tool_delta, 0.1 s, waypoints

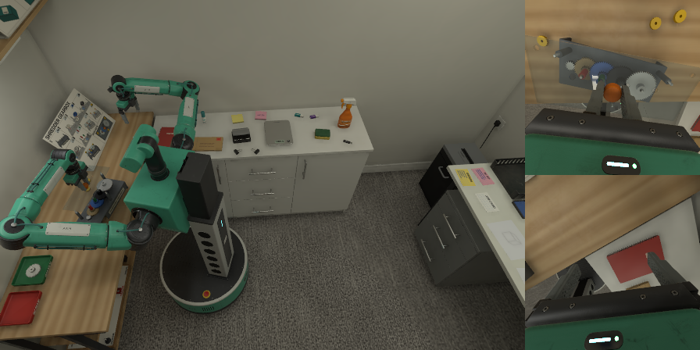R -750 1192 1362, -1 100 0, 28 0 96, 110. L -860 1215 880, 0 100 0, 12 0 99, 27. Base. Camera 1406, 0 79 61, 100 0 0

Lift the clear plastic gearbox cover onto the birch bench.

R500500501 L578500499499500477473 B500501500
